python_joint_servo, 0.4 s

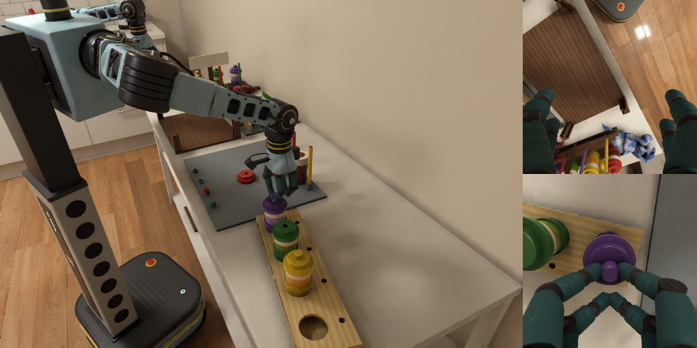R joints 71 114 -99 105 91 -63 -77, 254 -571 147, 0 0 -100, 38 93 0, 12, tips 18 -14 130, 19 14 131, -19 5 130, -19 -6 130. L joints 83 65 -75 125 -90 99 -172, 395 233 297, 4 3 -100, -62 78 0, 112, tips 19 66 131, 19 -66 131, -19 -66 131, -19 66 131. Torso joints 754. Base. Camera -314 -1065 707, 59 59 -55, 68 -73 -5
right.servo_j([1.243, 1.981, -1.721, 1.834, 1.581, -1.101, -1.340])
right.gripper.move(0.012)
right.move_thumb(0.018, -0.014, 0.130)
right.move_index(0.019, 0.014, 0.131)
right.move_middle(-0.019, 0.005, 0.130)
right.move_ring(-0.019, -0.006, 0.130)
left.servo_j([1.446, 1.137, -1.315, 2.186, -1.579, 1.724, -3.003])
left.gripper.move(0.112)
left.move_thumb(0.019, 0.066, 0.131)
left.move_index(0.019, -0.066, 0.131)
left.move_middle(-0.019, -0.066, 0.131)
left.move_ring(-0.019, 0.066, 0.131)
torso.move(0.754)
base.move(0.000, 0.000, 0.000)

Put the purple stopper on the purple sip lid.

right.gripper.move(0.019)
right.move_thumb(0.018, -0.019, 0.131)
right.move_index(0.019, 0.019, 0.131)
right.move_middle(-0.019, 0.010, 0.130)
right.move_ring(-0.019, -0.010, 0.130)
